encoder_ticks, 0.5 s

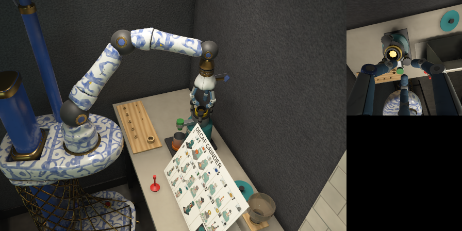R joints -38 42 -52 71 31 81 104, 591 83 1106, 1 -1 -100, -41 -91 1, 36, tips 0 -26 147, 23 13 147, -22 13 146. Torso joints 578. Base. Camera 376 -935 1957, 6 74 -67, 100 -6 2
1614,2522,1461,2855,2401,2971,3230,36,0,-26,147,23,13,147,-22,13,146,578,0,0,2048

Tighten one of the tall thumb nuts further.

1678,2519,1570,2767,2339,3004,2734,36,0,-26,147,23,13,147,-23,14,147,578,0,0,2048
